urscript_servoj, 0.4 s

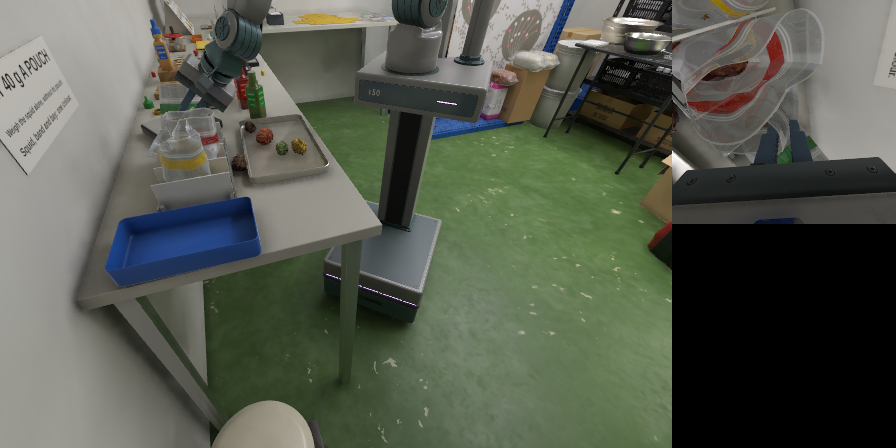R joints 29 43 -3 108 76 -27 38, 527 -405 959, 22 -67 -71, 39 -61 69, 13. Torso joints 602. Base. Camera 1029 191 1236, -69 -30 -66, -40 92 0
servoj([0.5021, 0.7514, -0.0568, 1.8809, 1.3256, -0.4650, 0.6622])
rq_move(224)
set_torso([0.602])
set_base([0.000, 0.000, 0.0000])

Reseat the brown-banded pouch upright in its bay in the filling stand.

servoj([0.6488, 0.7623, 0.0978, 1.7232, 1.9683, -0.4986, -0.1194])
set_base([0.000, 0.000, -0.0002])
